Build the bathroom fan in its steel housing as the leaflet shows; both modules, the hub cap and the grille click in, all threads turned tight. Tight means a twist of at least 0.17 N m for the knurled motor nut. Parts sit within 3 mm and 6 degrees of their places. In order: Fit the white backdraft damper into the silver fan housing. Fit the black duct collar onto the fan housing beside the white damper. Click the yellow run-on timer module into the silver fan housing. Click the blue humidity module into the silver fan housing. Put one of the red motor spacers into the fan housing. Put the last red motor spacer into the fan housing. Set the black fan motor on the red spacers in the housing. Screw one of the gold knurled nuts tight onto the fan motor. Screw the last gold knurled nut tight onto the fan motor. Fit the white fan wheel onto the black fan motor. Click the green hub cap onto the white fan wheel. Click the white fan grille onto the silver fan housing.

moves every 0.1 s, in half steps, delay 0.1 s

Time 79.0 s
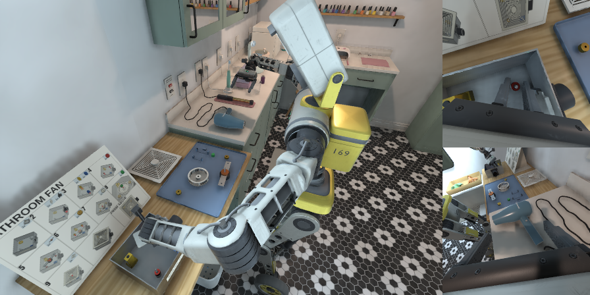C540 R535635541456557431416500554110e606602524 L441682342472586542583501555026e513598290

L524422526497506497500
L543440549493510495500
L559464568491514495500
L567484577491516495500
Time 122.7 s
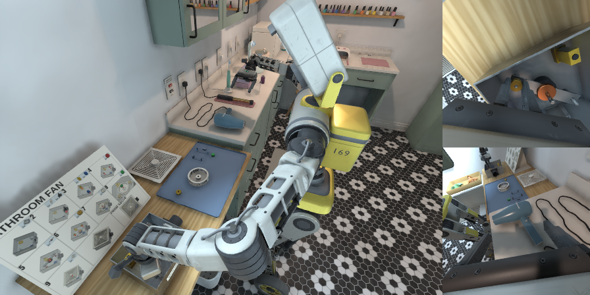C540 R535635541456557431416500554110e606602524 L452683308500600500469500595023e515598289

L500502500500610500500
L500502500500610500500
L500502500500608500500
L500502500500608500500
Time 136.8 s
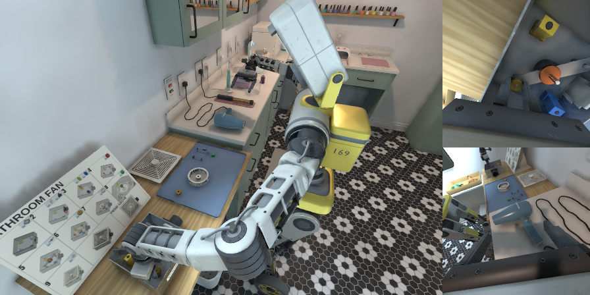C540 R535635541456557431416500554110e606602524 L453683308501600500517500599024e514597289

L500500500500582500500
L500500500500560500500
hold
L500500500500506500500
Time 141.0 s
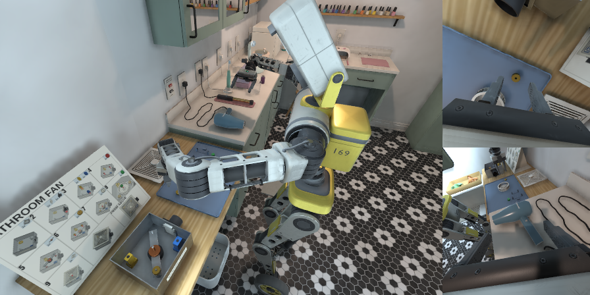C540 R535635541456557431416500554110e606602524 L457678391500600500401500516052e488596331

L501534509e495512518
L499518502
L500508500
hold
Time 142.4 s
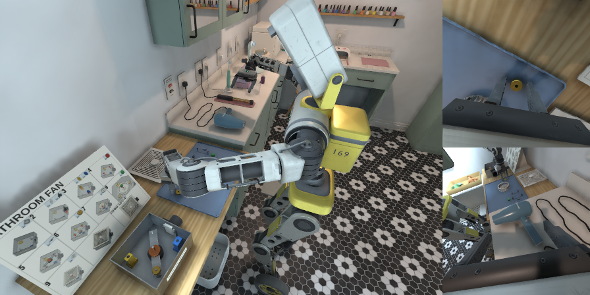C540 R535635541456557431416500554110e606603524 L457691392500600500401500514040e488602336

L500500500500500500460
hold
hold
hold
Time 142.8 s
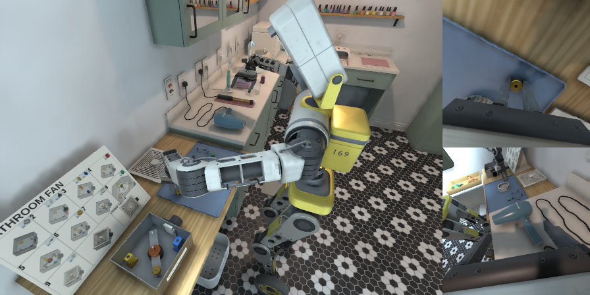C540 R535635541456557431416500554110e606603524 L457691392500600500401500514024e488602336

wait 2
L500470500
L499440497500498500500
L494418483500494500500
L490414464499490497500
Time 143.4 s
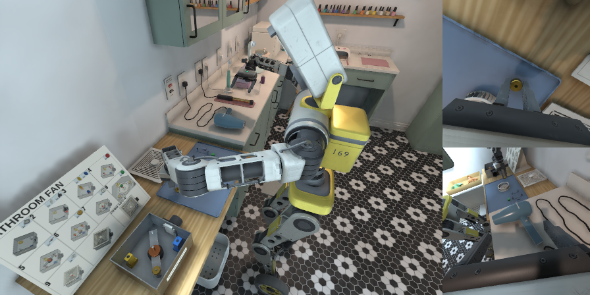C540 R535635541456557431416500554110e606603524 L457684392500600500401500513024e488599334

L483432440499484497500
L477458416500480500500
L474480402500476500500e525484435
L471494399500474500500
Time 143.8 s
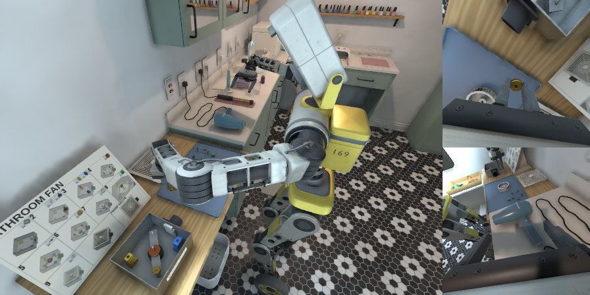C540 R535635541456557431416500554110e606603524 L452669376500600500400500500024e492591318

L469498398500474500500
L471502397498474499500
L472508399498474499500
L474516406500476500500
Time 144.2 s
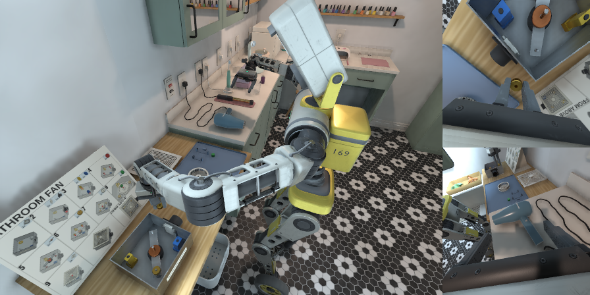C540 R535635541456557431416500554110e606602524 L446669356500600500402500482024e497592310

L482528431500482500500
L488538459497490501500
L494532483497496501500
L499518497
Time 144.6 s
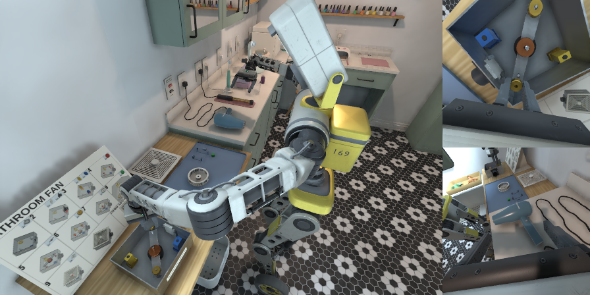C540 R535635541456557431416500554110e606602524 L442676340501600499405500468024e499596305

L499508502
hold
hold
hold
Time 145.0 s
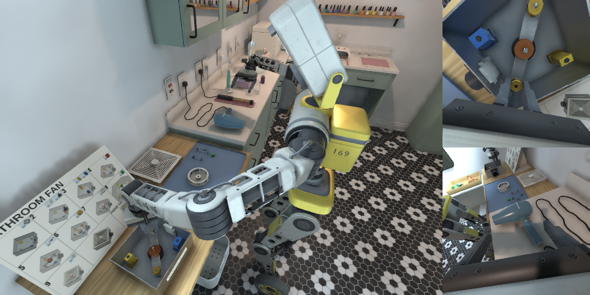C540 R535635541456557431416500554110e606602524 L442678340500600500405500468024e499596306

hold
L500508500502500501500
L500516500
L501518498
L500516500
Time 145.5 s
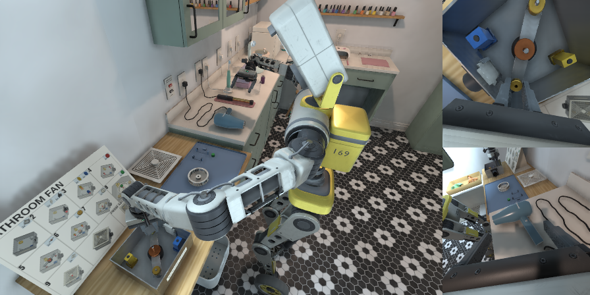C540 R535635541456557431416500554110e606602524 L442680340500600500405500468024e499597306

hold
hold
L500500500
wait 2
L500506500
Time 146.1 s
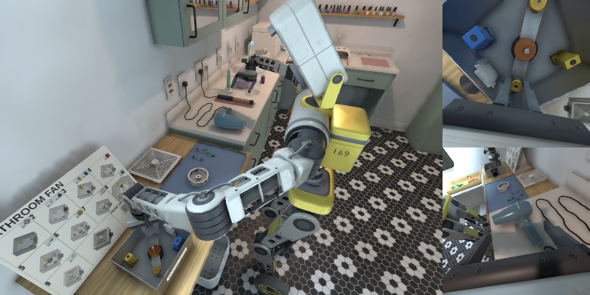C540 R535635541456557431416500554110e606602524 L442681340500600500405500468024e499598306

L500510500500508500500
L500506500500546500500
L500502500500586500500e499496502
L500502500500604500500
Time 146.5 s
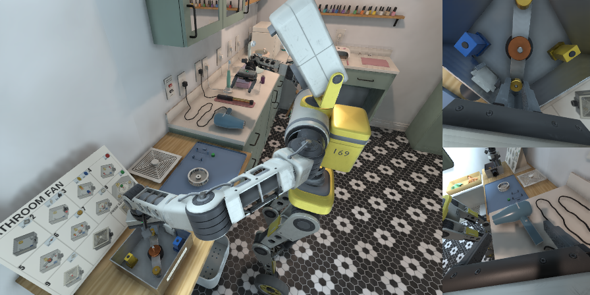C540 R535634541456557431416500554110e606602524 L442683340500600500400500502024e498598307

L500502500500608500500
L500502500500610500500
L500502500500610500500
L503502499502610501500
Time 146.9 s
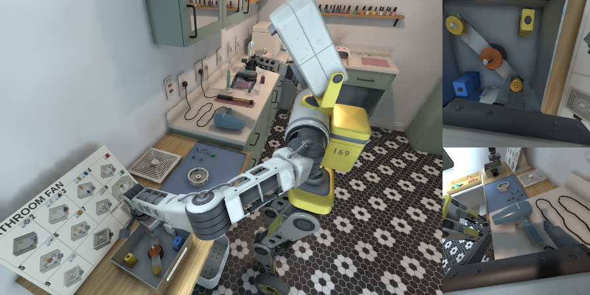C540 R535635541456557431416500554110e606602524 L441683340500600500434500575024e498599307

L503502499502608501500
L503502499500608500500e500496500
L503502499500610500500
L503502499500610500500
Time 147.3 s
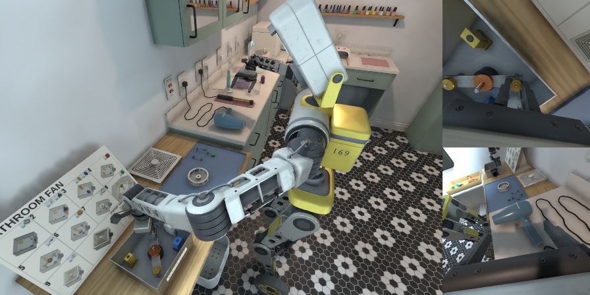C540 R535635541456557431416500554110e606602524 L441683340500600500511500599024e498599307

L503502499500608500500
L501502498500608500500
L501502498500610500500
L501502498500610500500
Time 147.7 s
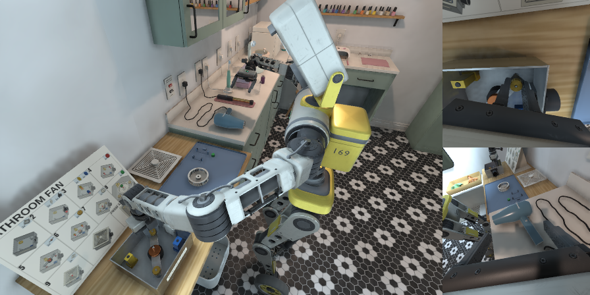C540 R535635541456557431416500554110e606602524 L441683341500600500574500567024e499600306

L501504498500610500500e500500500
L501504498500608500500
L501504498500608500500
L501504498502610501500
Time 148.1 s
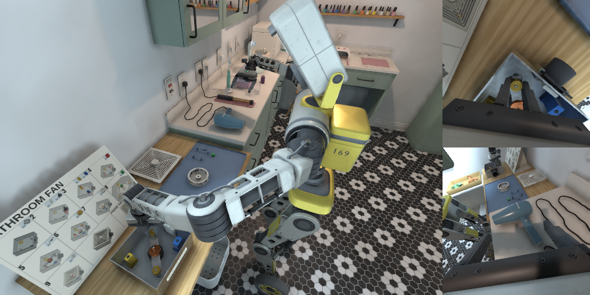C540 R535635541456557431416500554110e606602524 L442683341500600500598500481024e499600306

L501504498502610501500
L501504498499608502500e500494500
L501504498499608502500
L501504498500610500500
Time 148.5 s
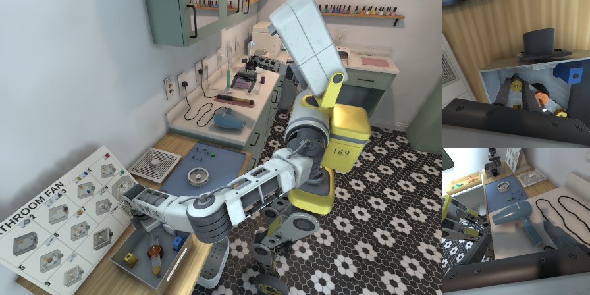C540 R535634541456557431416500554110e606602524 L442683341500600500552500414024e499600306

L501504498500610500500
L501504498500608500500
L501504498500602500500
L501504498500564500500
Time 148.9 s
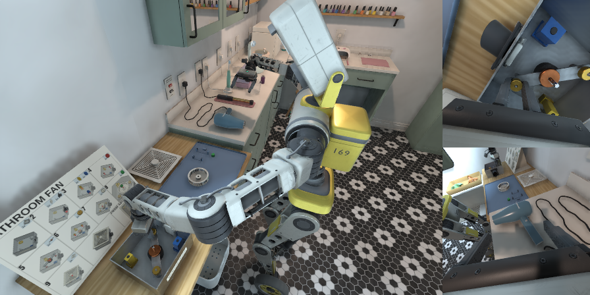C540 R535635541456557431416500554110e606602524 L442683340500600500474500404024e499601306

L500504500500522500500
hold
hold
L500504500500500500510
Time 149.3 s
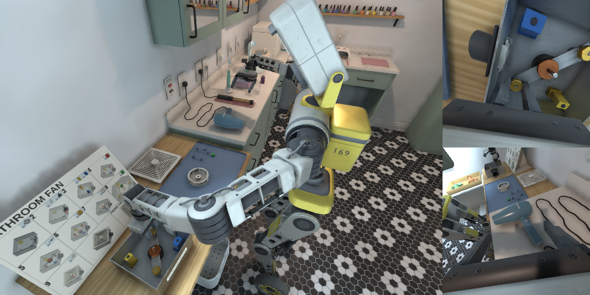C540 R535635541456557431416500554110e606602524 L442683340500600500464500407024e499601306

L500504500500500500508
hold
hold
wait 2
L499498502500474500500
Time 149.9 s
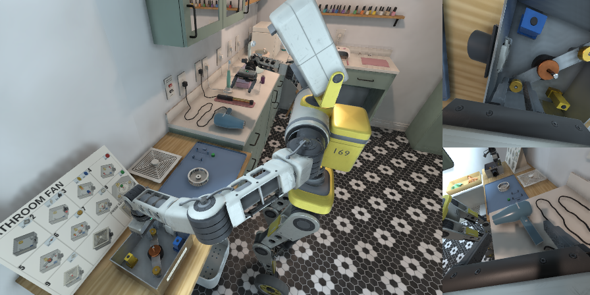C540 R535635541456557431416500554110e606602524 L442683340500600500464500407032e499601306

L499498502500430500500
L500500500500402500500e500494500
L501502498500394500500
L498500499500392500500
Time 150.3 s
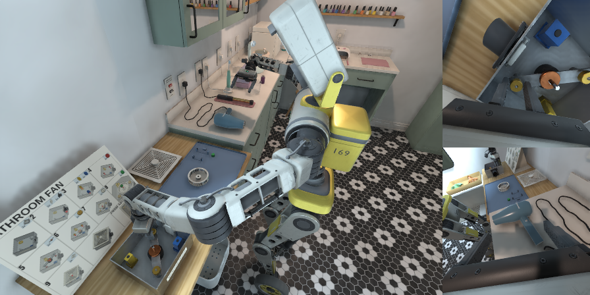C540 R535635541456557431416500554110e606602524 L442683340500600500518500402032e499600306

L500500500500390500500
L500500500500390500500
L500500500500392500500e497494503
L500500500500392500500
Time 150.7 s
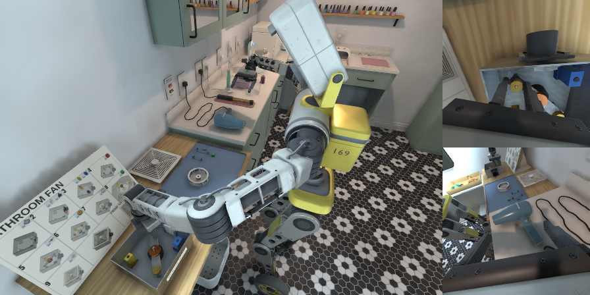C540 R535635541456557431416500554110e606602524 L442683341500600500579500439032e499601306

L500500500500392500500
L500500500500392500500
L500500500500392500500
L500500500500392500500
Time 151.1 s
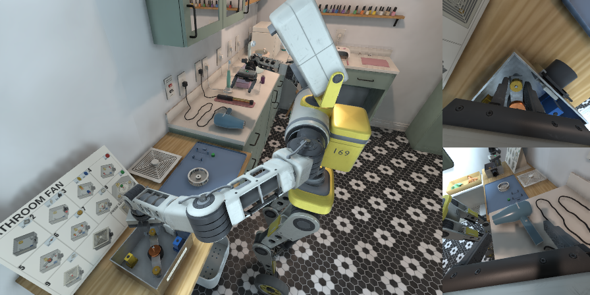C540 R535634541456557431416500554110e606602524 L442683340500600500599500516032e499600306

L501500498500390500500e500492500
L501500498500390500500
L499500502500392500500
L499500502500392500500
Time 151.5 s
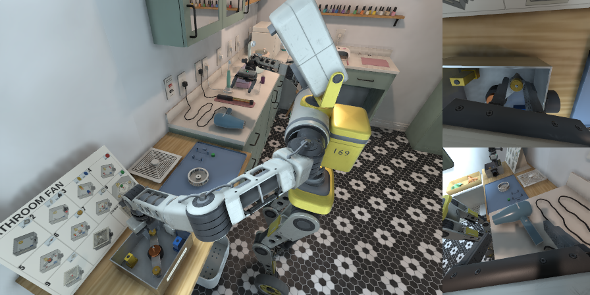C540 R535635541456557431416500554110e606602524 L442683340500600500554500584032e498599307

L500500500500392500500
L501500498500392500500
L500500500500392500500e497494503
L500500500500392500500
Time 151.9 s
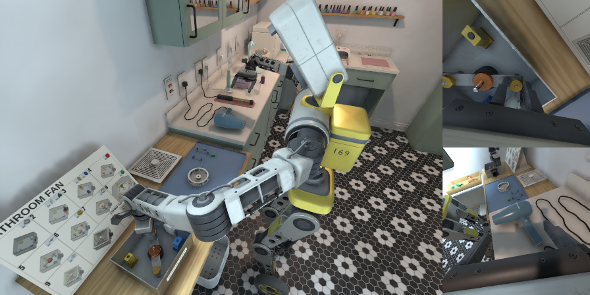C540 R535635541456557431416500554110e606602524 L442683340500600500475500597032e499599306

L500500500500392500500
L500500500500390500500
L500500500500390500500
L500500500501392498500
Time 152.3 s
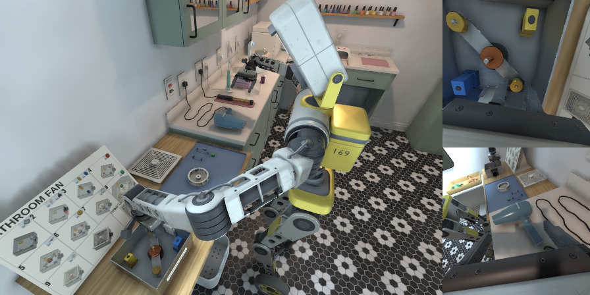C540 R535634541456557431416500554110e606602524 L441683340500600500407500538032e498599307

L500500500501392498500e496492505
L500500500500392500500
L500500500500392500500
L502500501500416500500
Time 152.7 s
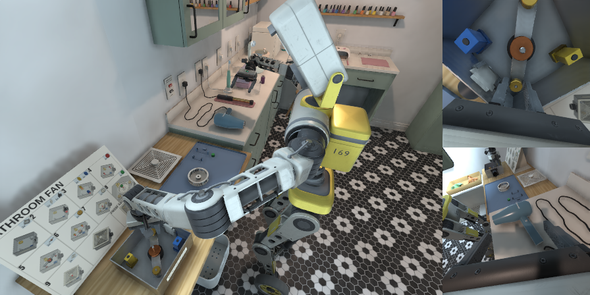C540 R535635541456557431416500554110e606602524 L441683340500600500406500467032e498598307

L500500500500460500500
L500500500500490500500
hold
L500500500500502500493
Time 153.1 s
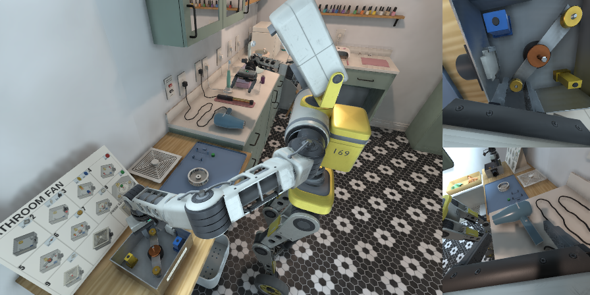C540 R535635541456557431416500554110e606602524 L442683340500600500425500434032e498598307

hold
L500500500500500500493
hold
L500500500500500500493
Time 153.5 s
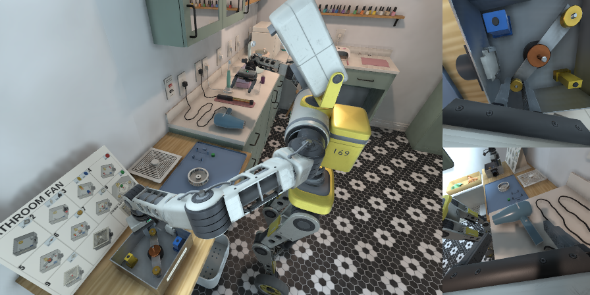C540 R535635541456557431416500554110e606602524 L442683340500600500425500434024e498598307

L500500500500500500504
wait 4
L500500500500546500500
L500500500500592500500
L500500500500606500500
L500500500500608500500
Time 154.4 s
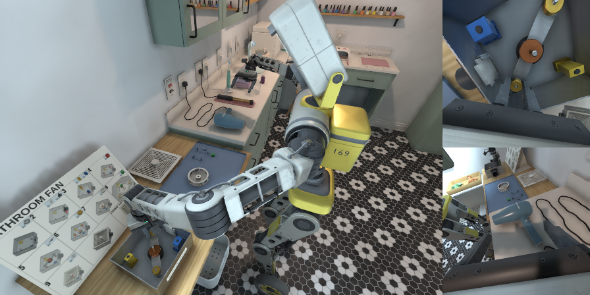C540 R535635541456557431416500554110e606602524 L442683340500600500404500473024e498598307

L500500500500610500500e503498499
L500500500500608500500
L500500500500608500500
L500500500500608500500
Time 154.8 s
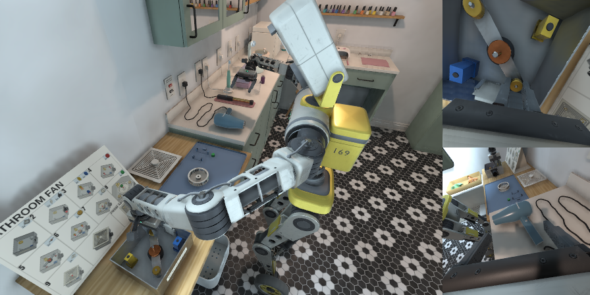C540 R535634541456557431416500554110e606602524 L442683340500600500415500552024e498599307

L500500500502608501500
L500500500502610501500e501500498
L500500500499610502500
L500500500499608502500
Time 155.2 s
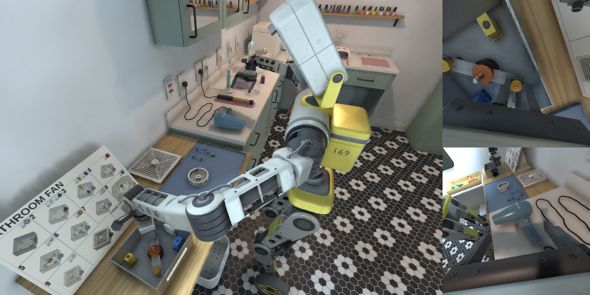C540 R535635541456557431416500554110e606602524 L442683340500600500481500598024e498599307

L500500500500608500500
L500500500500608500500
L500500500500608500500e500500500
L500500500500610500500
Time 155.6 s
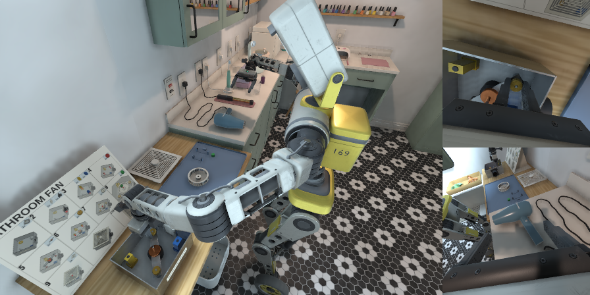C540 R535635541456557431416500554110e606602524 L442683340500600500551500586024e499600306

L500500500500610500500
L500500500500608500500
L500500500502608501500e500494500
L500502500502608501500
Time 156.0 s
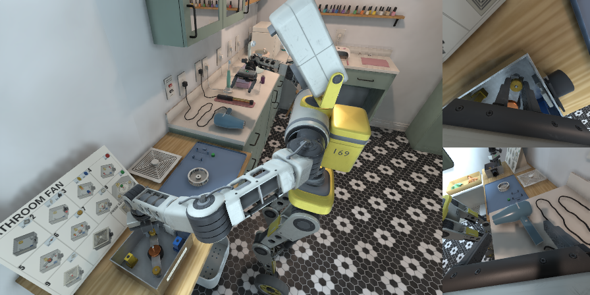C540 R535634541456557431416500554110e606602524 L442683340500600500599500511024e499600306

L500502500500608500500
L500502500499610502500
L500502500499610502500
L500502500500608500500
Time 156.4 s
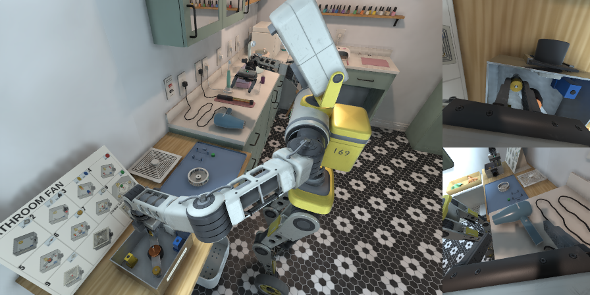C540 R535635541456557431416500554110e606602524 L442683340500600500581500442024e499600306

L500502500500608500500
L500502500500608500500
L500502500500610500500e497496503
L500502500500602500500
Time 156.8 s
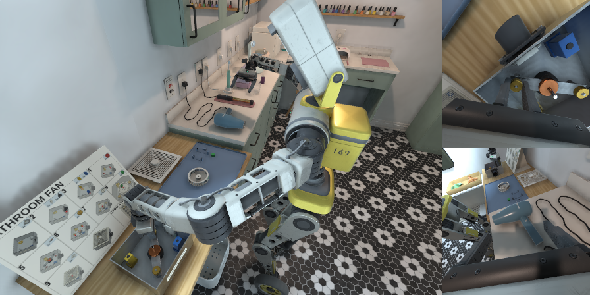C540 R535635541456557431416500554110e606602524 L442683340500600500502500400024e499601306

L500502500500562500500
L500502500500522500500
hold
hold
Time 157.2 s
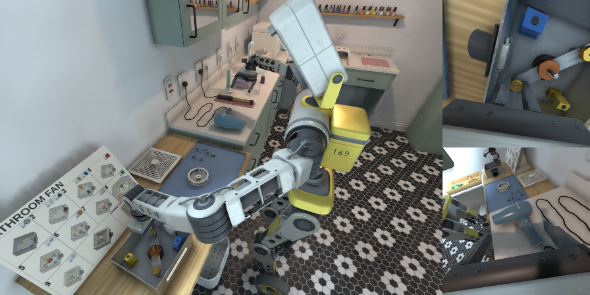C540 R535634541456557431416500554110e606602524 L442683340500600500464500407024e499601306

L500502500500496500510
L500502500500484500508
L500500500500448500500
L500498500500412500500
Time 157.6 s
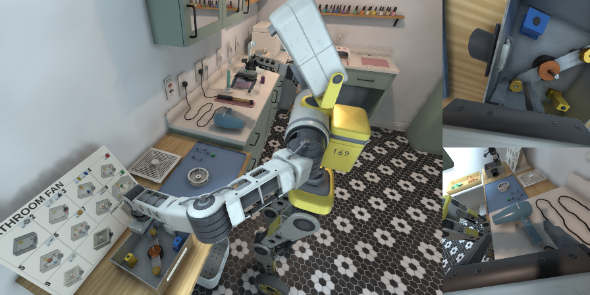C540 R535635541456557431416500554110e606602524 L442684340500600500474500403032e499601306

L500500500500396500500
L500500500500392500500
L500500500500392500500
L500500500500392500500e497494503
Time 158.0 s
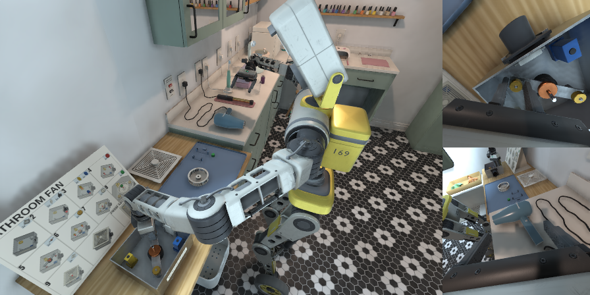C540 R535635541456557431416500554110e606602524 L442684340500600500541500409032e499601306

L500500500500392500500
L500498500500392500500
L500500500500392500500
L500500500500392500500
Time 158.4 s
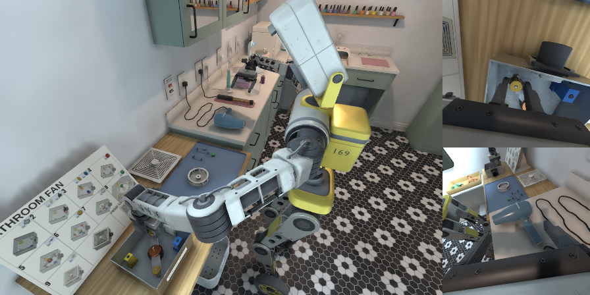C540 R535635541456557431416500554110e606602524 L442683340500600500595500468032e499600306

L500500500500392500500
L500500500500392500500e497494503
L500500500500392500500
L499498502500392500500
